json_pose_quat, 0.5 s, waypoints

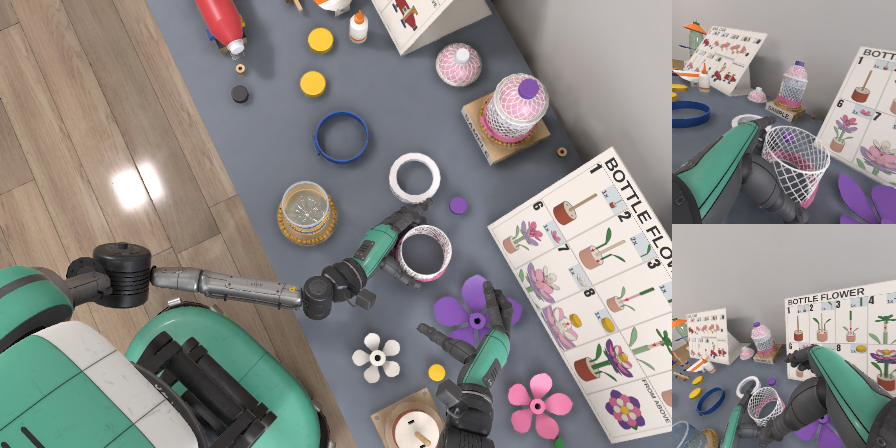R 507 -230 218, 26 75 -61, 96 -29 6, 96, tips 15 -12 123, 21 106 124, 4 106 125, -13 107 122, -28 104 102. L 576 -127 31, 54 -63 -56, -82 -53 -20, 96, tips 13 14 122, 25 -135 107, 4 -89 125, -13 -89 121, -28 -114 95. Base. Camera 320 -151 1370, 14 13 -98, 67 -74 0
{"right": {"position": [0.507, -0.230, 0.218], "rotation": [0.240, -0.713, -0.545, -0.369], "gripper": 0.096, "thumb": [0.015, -0.012, 0.123], "index": [0.021, 0.106, 0.124], "middle": [0.004, 0.106, 0.125], "ring": [-0.013, 0.107, 0.122], "little": [-0.028, 0.104, 0.102]}, "left": {"position": [0.576, -0.127, 0.031], "rotation": [0.143, 0.750, -0.464, 0.449], "gripper": 0.096, "thumb": [0.013, 0.014, 0.122], "index": [0.025, -0.135, 0.107], "middle": [0.004, -0.089, 0.125], "ring": [-0.013, -0.089, 0.121], "little": [-0.028, -0.114, 0.095]}, "base": [0.000, 0.000, 0.000]}

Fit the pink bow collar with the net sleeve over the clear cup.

{"left": {"position": [0.576, -0.127, 0.048], "rotation": [0.140, 0.754, -0.458, 0.449], "gripper": 0.092, "thumb": [0.018, -0.001, 0.125], "index": [0.025, -0.134, 0.107], "middle": [0.003, -0.094, 0.125], "ring": [-0.013, -0.092, 0.122]}}
